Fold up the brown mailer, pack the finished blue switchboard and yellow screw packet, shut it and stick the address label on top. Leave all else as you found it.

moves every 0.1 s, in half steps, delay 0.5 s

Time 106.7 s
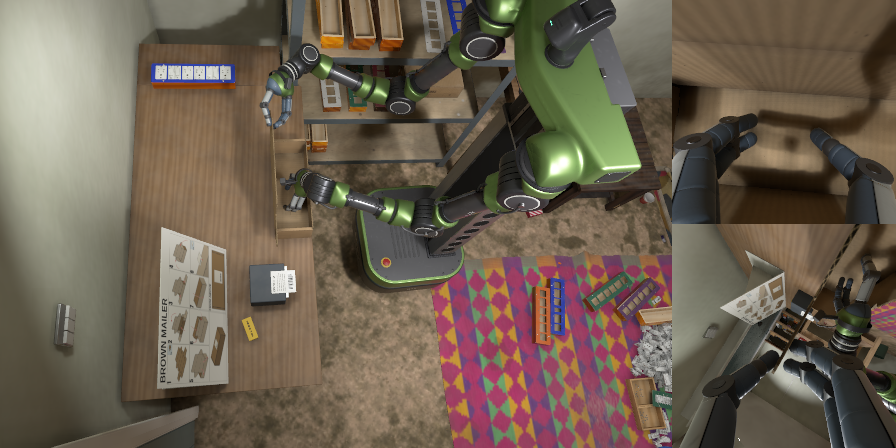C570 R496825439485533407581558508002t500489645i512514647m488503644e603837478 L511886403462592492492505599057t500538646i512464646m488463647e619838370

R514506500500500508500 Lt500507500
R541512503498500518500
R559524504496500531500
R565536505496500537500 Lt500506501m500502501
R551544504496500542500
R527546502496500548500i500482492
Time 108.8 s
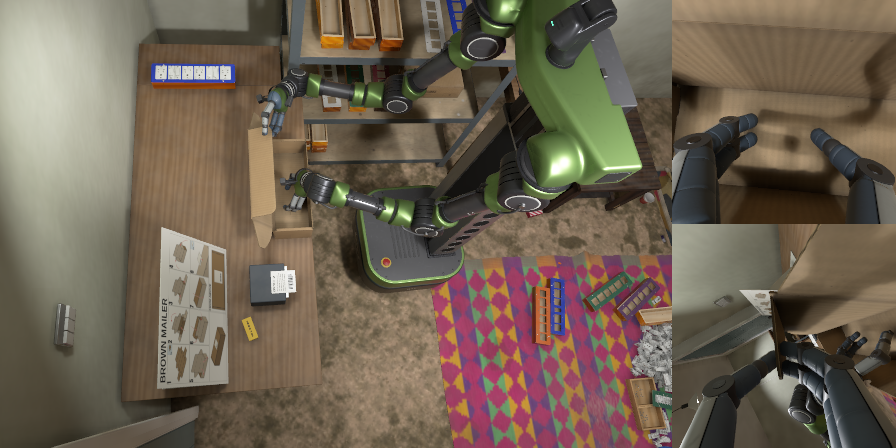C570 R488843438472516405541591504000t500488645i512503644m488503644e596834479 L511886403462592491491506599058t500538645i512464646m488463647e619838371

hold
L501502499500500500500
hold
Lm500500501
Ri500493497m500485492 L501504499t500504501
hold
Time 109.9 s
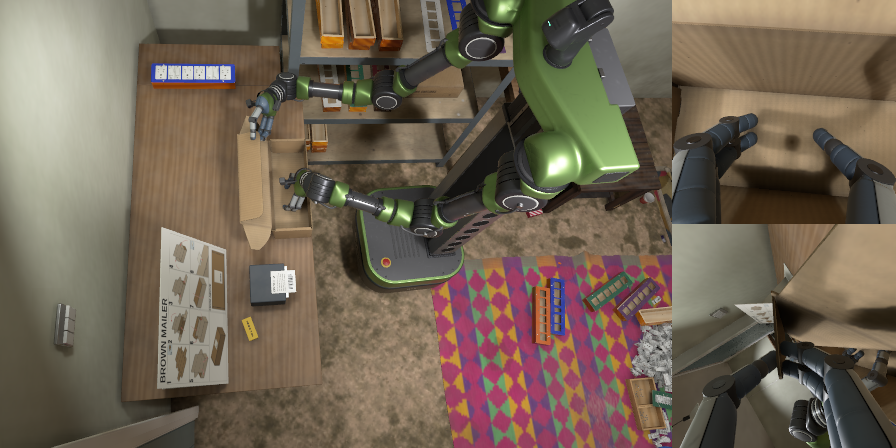C570 R482847437473518406545589504000t500489645i512503644m488503644e590831479 L511885403462592491492506599061t500541646i512464646m488463647e620838370

Lm500500499
Ri500494497m500484491 L501500499500500500500
Lt500499500
hold
hold
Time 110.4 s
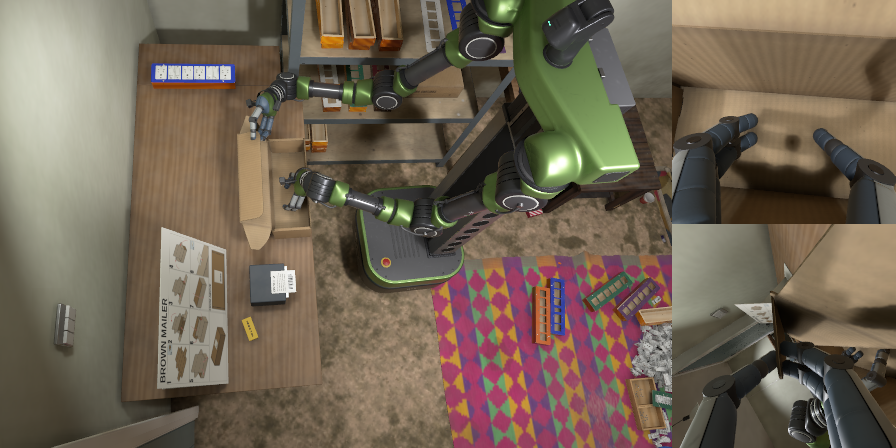C570 R482847437472518406545589504000t500489645i512503644m488503644e591831479 L511885403462592491491506599060t500540646i512464646m488463647e619838371

hold
R514484500502500487500t500512494i500497498m500491495 Lt500502500i500497500m500497500
R524464502502500476500t500501500i500499500m500499500
R532446505502500468500t500499500i500501500m500501500 L504504499i500498500m500497501
R535440511502500465500t500498500i500503500m500502500 Lm500497501
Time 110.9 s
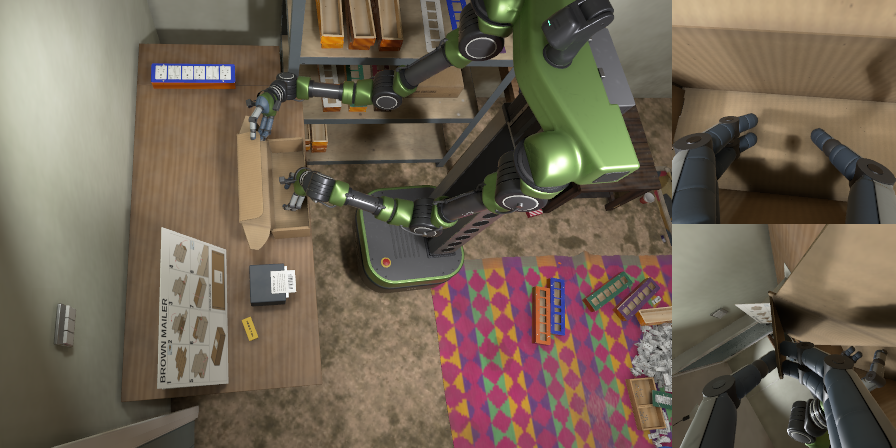C570 R482847437472518406544589504000t500488645i512503644m488503644e591831479 L510884403462592491491507599058t500538645i512464646m488463646e619838371

R536436515504500463500t500498499i500505500m500504500 Lm500497501
R533440518504500463500t500494500i500511501m500510501 L503500497
R526452522502502470500t500485500i500520502m500519502 L506486497501498499500m500500499
R519466526502502482500t500478500i500523502m500523502 L509468495
R513478529500500489500t500476500i500525501m500525502 L510444488m500501500
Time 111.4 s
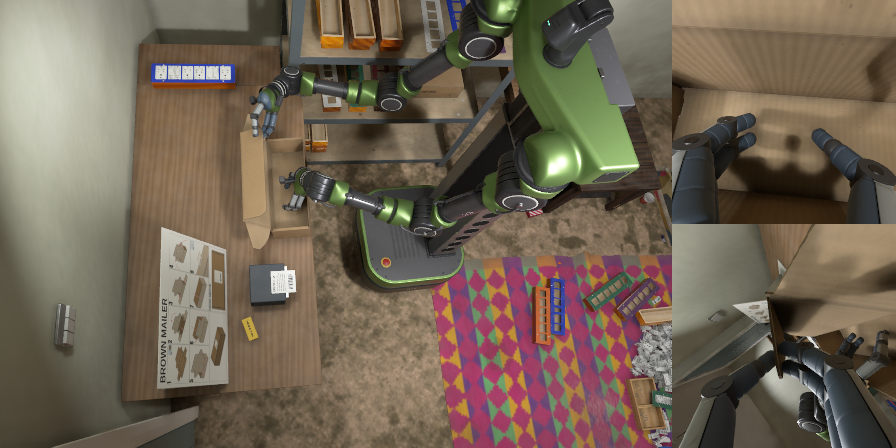C570 R486840438476523406557582506002t500485645i512504644m488504644e597835479 L511885403462592491491506599061t500540645i512461646m488461647e619838371

R511484529500500492500t500485500i500520500m500521501 L512426478
R509486527t500492500m500514500 L512414466
R509486527500500494500i500507500 L514410459
R509486527502500493500 L515408455
R509486527 L515412458
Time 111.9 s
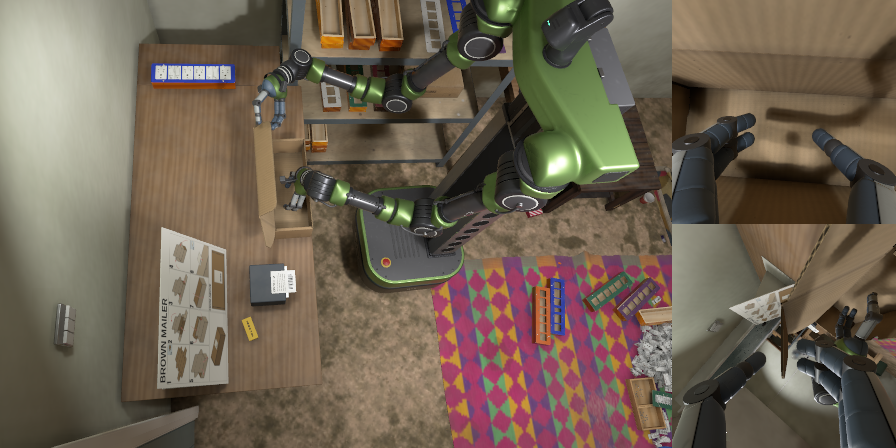C570 R490832443480529406571570507048t500464645i512529647m488528646e601836480 L511880402463592491491506599062t500540645i512461646m488460646e620838370

R507490519m500501500 L512436469
L508466482
hold
hold
hold
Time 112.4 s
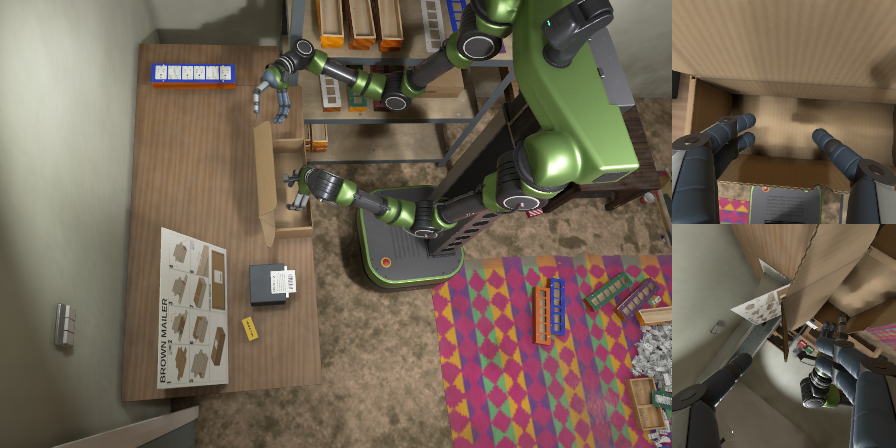C570 R492829449482530406575566507069t500456645i512542647m488542646e600836482 L514862395463592491491506599062t500540645i512461646m488461647e619838369

hold
hold
R506498497
R507498496 L503500497
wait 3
R501498499521498516500 L504494502
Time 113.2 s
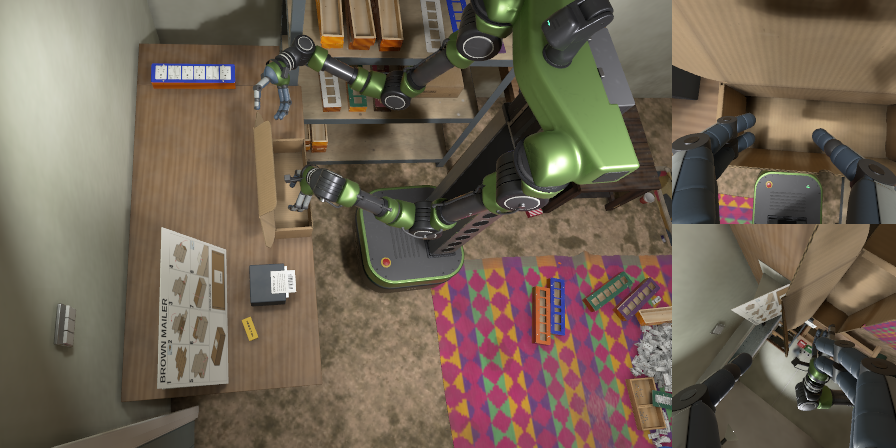C570 R492828451482531407575566507069t500456645i512542647m488543646e600836482 L514858393463592491491506599062t500540645i512461646m488461647e618837368

R500498500542494532500 L504486504
R497498503557492545500 L503480506
R493502507562492548500 L503478506
R486508511565490548500 L503478506
R481512515567490550500 L501478507
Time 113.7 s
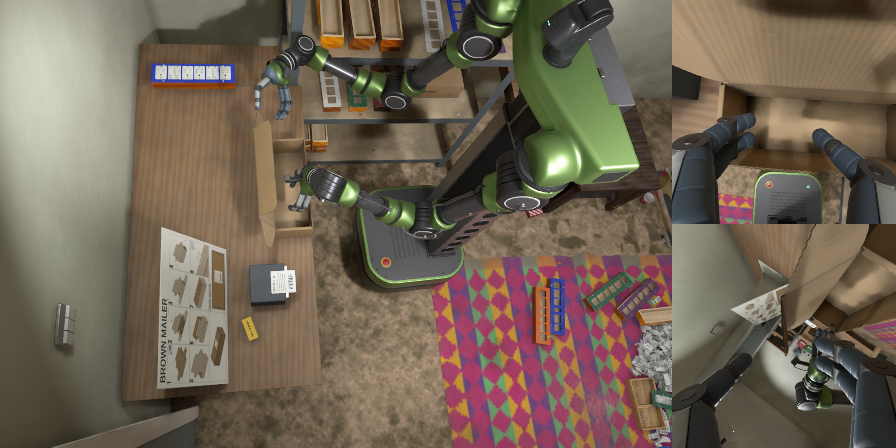C570 R492828451482532407574567509069t500456645i512542647m488543646e600836482 L514857393463592491491506599062t500540645i512461646m488461647e618837368

R475516521568490549500 L501476507
R472518523567488547500 L500476506
R469520529568488546500 L500476506
R467520532570486544500 L500476506
R464518537570484544500 L500476506
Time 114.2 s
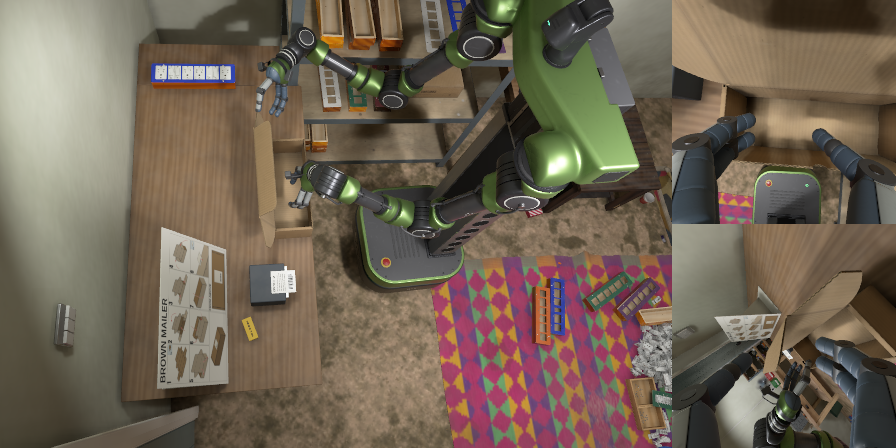C570 R490830453471561426548576544070t500456645i512542647m488543646e597834482 L514853394463592491491506599062t500540645i512461646m488461647e616837369

R462518539570484542500 L500474506
R461518540570482539500 L500474506501500501500
R459518541570480539500 L500474506
R461516543571476537500 L500474506
R462516544570474536500 L500474506
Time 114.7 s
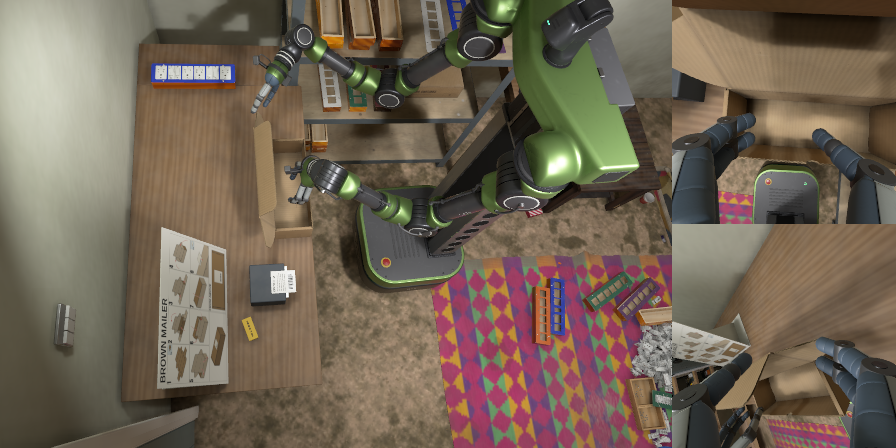C570 R482834460453577457520556580070t500456645i512542647m488543646e593832482 L514848396463592491491506599062t500540645i512461646m488461647e614836370

R462516544570472533500 L500474506
R462514541571470532500 L501472507
R464514540570466530500 L501472507
R468514539570464527500 L501474507
R469514537570462525500 L500474506
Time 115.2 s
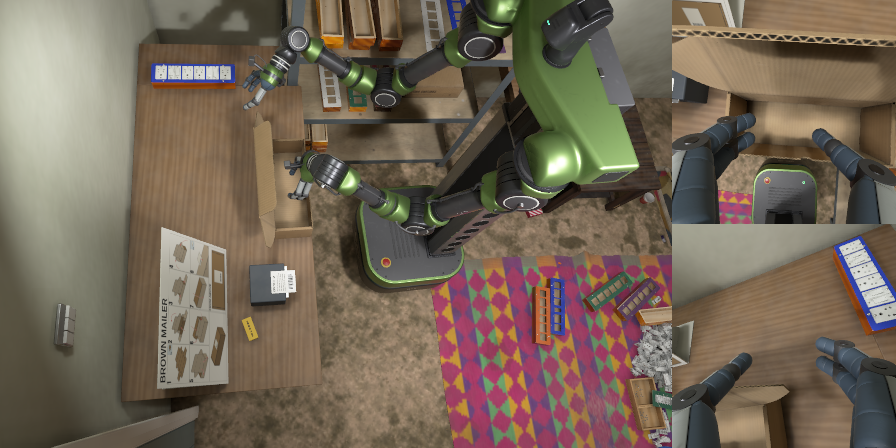C570 R473838470435575487496513599070t500456645i512542647m488543646e589831481 L513843398463592491491506599062t500540645i512461646m488461647e611834371

R471516536570460522500 L500472506
R474516533569458520500 L500472506
R476518533567456516500 L500474506
R479520531566454515500 L500474506
R482522528566452512500 L501472507
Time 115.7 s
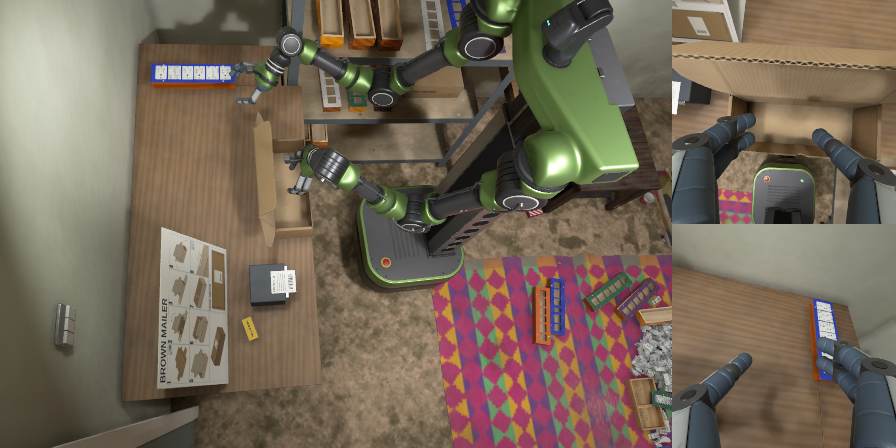C570 R465841479421561504475462589070t500456645i512542647m488543646e587829480 L513837399463592491491505599062t500540645i512461646m488461647e608833372

R487524527566450509500 L503472506
R489524527565448507500 L503474506
R494528525564446503500 L503474506
R495530524564446500500 L503474506
R498532524564446498500 L503474506
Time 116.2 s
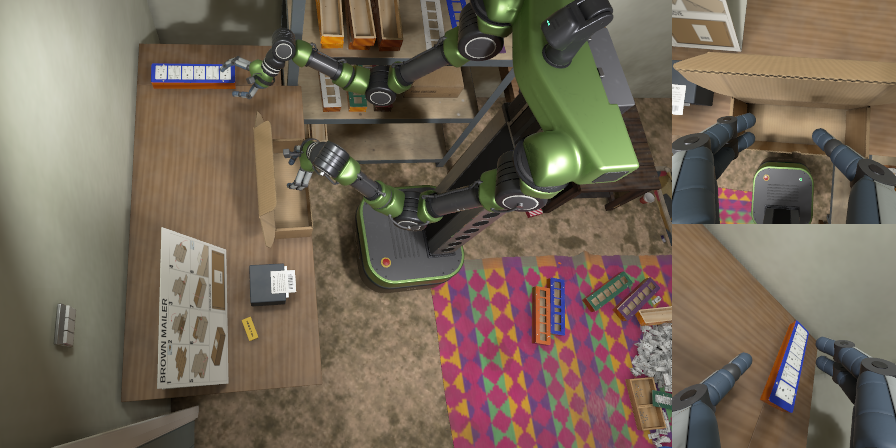C570 R459845487413549504460424550070t500456645i512542647m488543646e585828480 L512831401463592491491506599062t500540645i512461646m488461647e604831373

R499532525562446496500 L503474506
R502532526560444493500 L501474504
R504532527560444490500 L501476504
R505530528561444489500 L501476504
R506530530561444489500 L503476506
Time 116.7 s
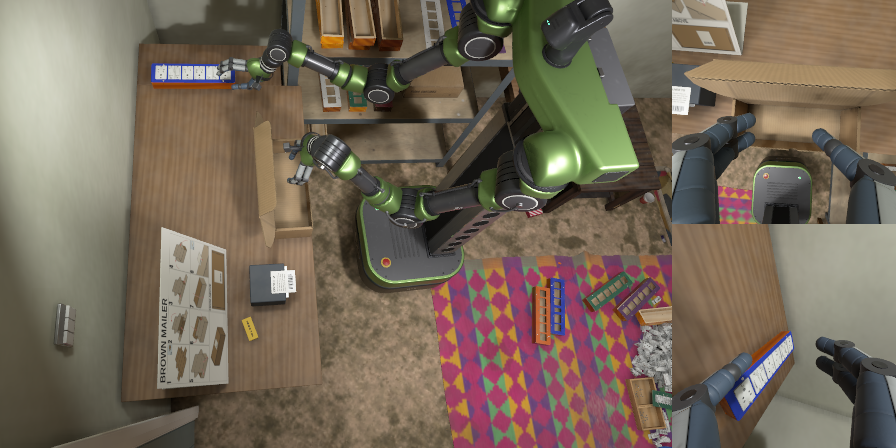C570 R456850492412547492453412495070t500456645i512542647m488543646e583827481 L512826403463592491491506599062t500540645i512461646m488461647e601829374

R506528533561446486500 L504474504
R506526533560446485500 L504476504
R505520534560446482500 L503476503501502501500
R502516534560446482500 L503476503
R498508535561446480500 L503476503
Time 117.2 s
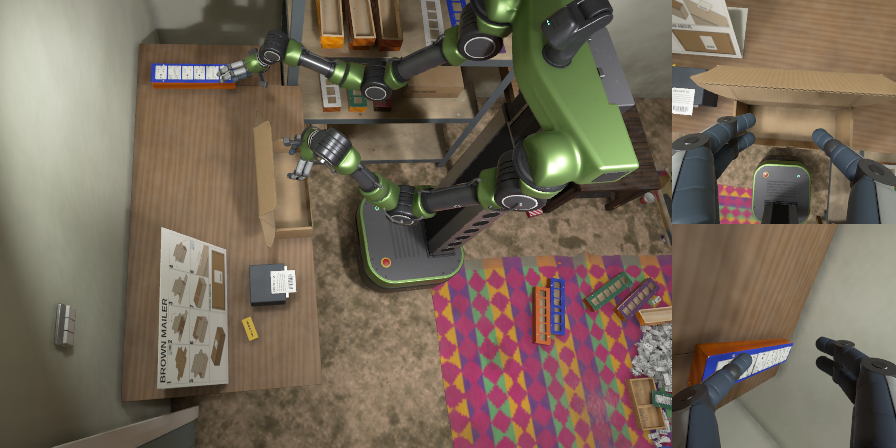C570 R456857498421558481462428442070t500456645i512542647m488543646e580825483 L512821404463592491491506599062t500540645i512461646m488461647e598827376

R495504532561448480500 L503476503500500500500
R489494532561448480500 L501476504
R487490527559452480500 L501478504
R490488518543466487500 L501484501
hold
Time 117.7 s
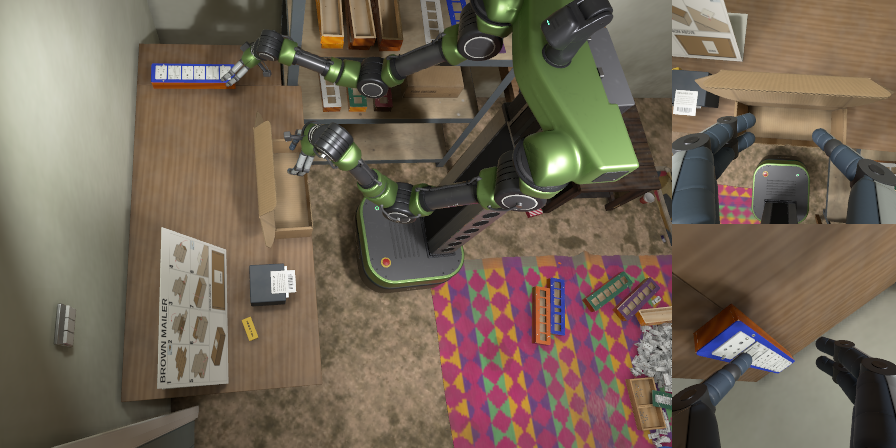C570 R457862505437575481485464408070t500456645i512542647m488543646e577822483 L512815405462592492491505599062t500540645i512461646m488461647e596825377

hold
R503496500503498500500
hold
hold
hold
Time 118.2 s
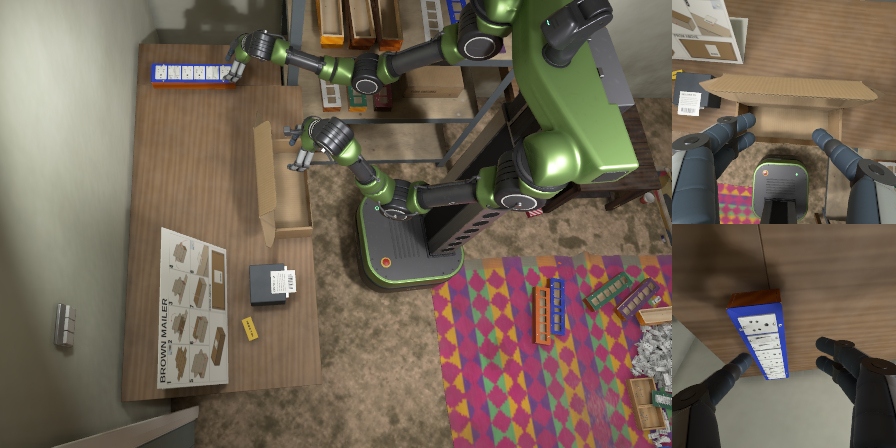C570 R454861511450587493512499401070t500456645i512542647m488543646e572818483 L511812406462592492491505599062t500540645i512461646m488461647e593823378

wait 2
B506500499
B516500497
B526499495
B535499494
B541499494
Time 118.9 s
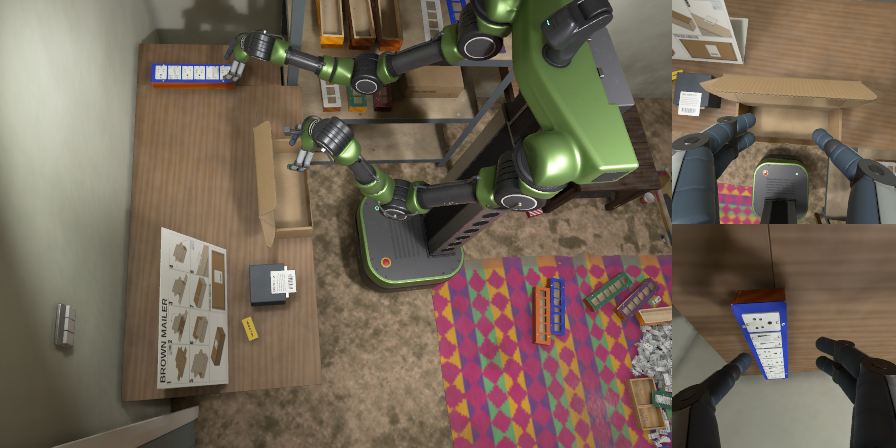C570 R454861511451587494513500401070t500456645i512542647m488543646e572818483 L512811406462592492491505599062t500540645i512461646m488461647e593823378

B543500494
R500502503 B542500493
B539499493
B534498494
B525499495
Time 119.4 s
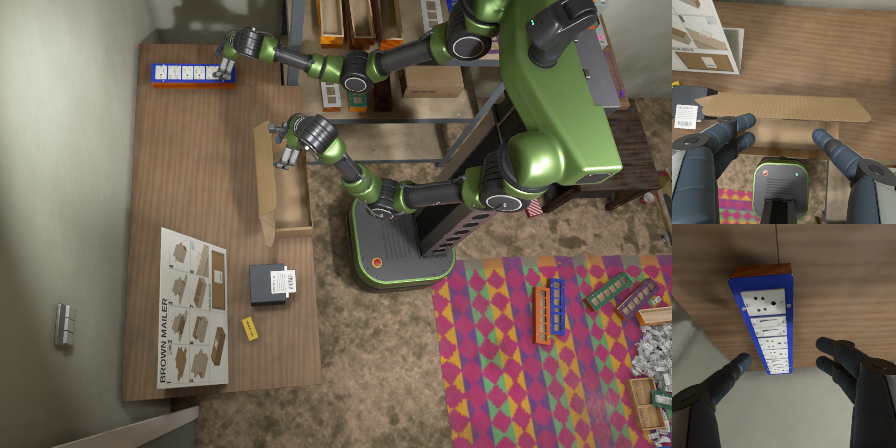C570 R441861513450587495511500401070t500456645i512542647m488543646e557817483 L497811407462592493493505600062t500540645i512461646m488461647e577822378

B514500497
hold
hold
hold
hold
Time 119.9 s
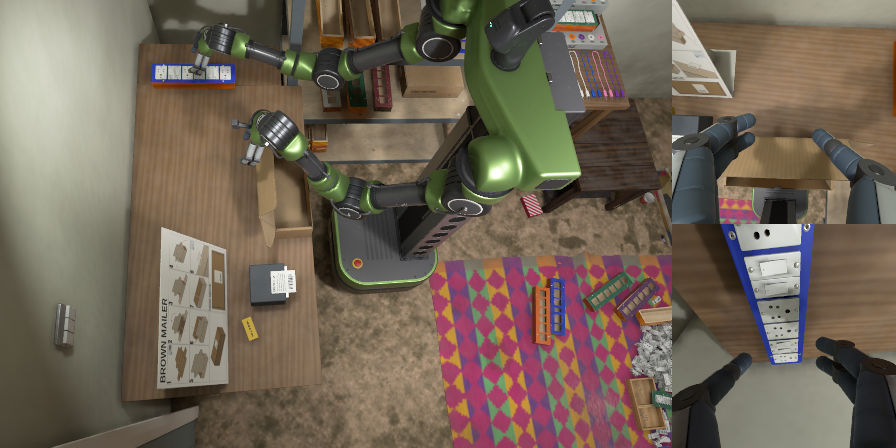C570 R423862517451587495508500400070t500456645i512542647m488543646e538816484 L475812410462592493495505600062t500540645i512461646m488461647e556822379

hold
hold
hold
hold
hold
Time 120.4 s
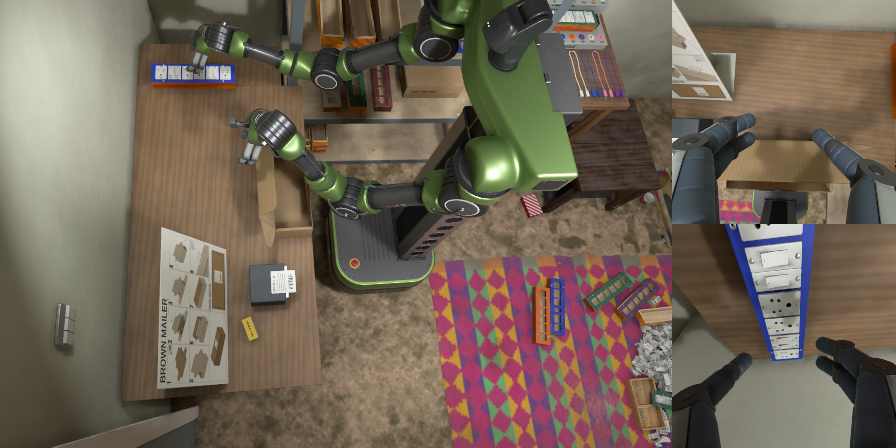C570 R424861516450587496508500400070t500456645i512542647m488543646e537816484 L476811409462592493495505600062t500540645i512461646m488461647e555822378

hold
hold
hold
hold
R503498497t500498500i500503500m500502500 L498506486491520514500t500497500i500502500m500503500
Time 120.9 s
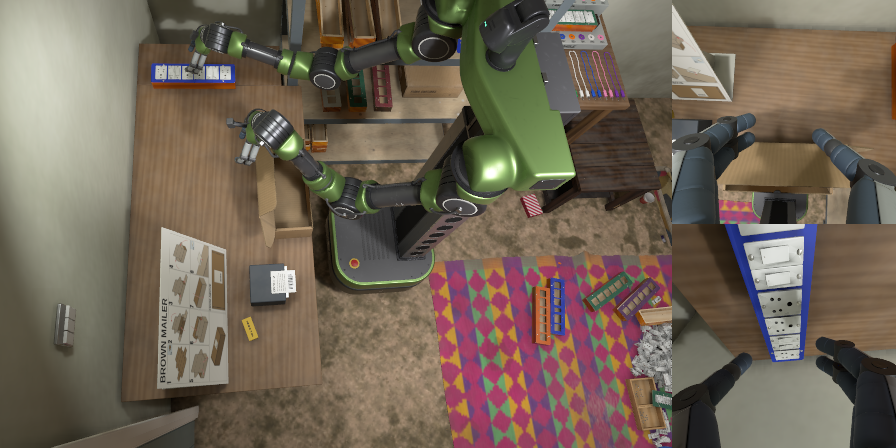C570 R423861516450587496508500400070t500456645i512542647m488543646e537816484 L476812409462592493495505600062t500540645i512461646m488461647e555822378

Rt500489500i500511500m500511500 L492514474479540528500t500489500i500511500m500511500
R504500496t500481500i500519500m500519500 L487522463472554537500t500488500i500512500m500512500
R503502494t500480500i500520500m500520500 L481524457469560540500t500496500i500503500m500503500
L480526453468562542500t500493499i500505499m500506499
R502502496 L477526450468562542500t500497500i500503500m500504500
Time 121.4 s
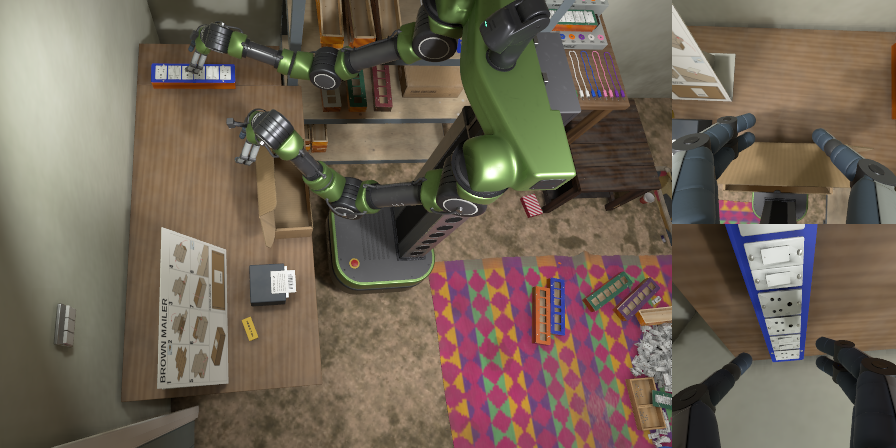C570 R422862516450587496508500400070t500456645i512543647m488543646e537816484 L475812409460592493498506600061t500540645i512461646m488461647e555822378

R502502496 L479528451468564542500t500494499i500505499m500505499
L480526450466564540500t500486496i500511498m500511497
R502502496 L482524449466564540500t500498500i500502500m500502500
L484524449466564540500t500493498i500506499m500506499
R502502496 L487524449468564539500t500507502i500497501m500496501
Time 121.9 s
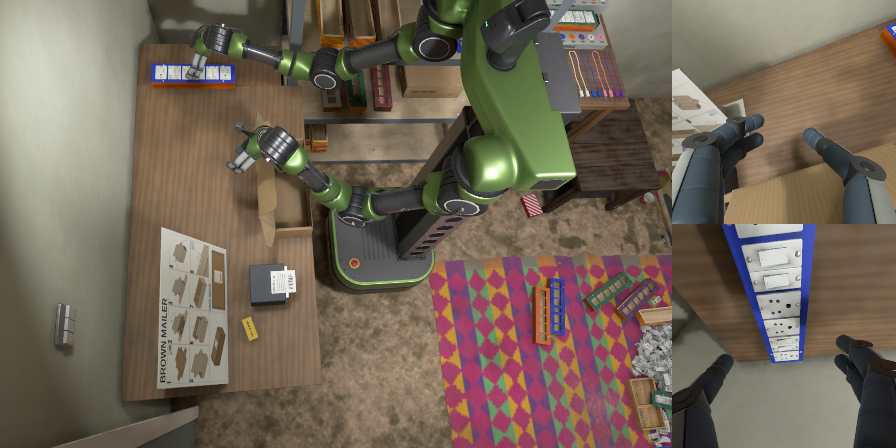C570 R423862516450587496508500400115t500433645i512565647m488565647e537816484 L470817401435576497532531590038t500527645i512472646m488472646e563828372

R503502497 L491522450469564540500i500497501
R503502497 L497520450469564540500m500496501
R503502497 L501518452469566540500
R502502496 L506518451469566540500
R502502496 L510516452469566540500
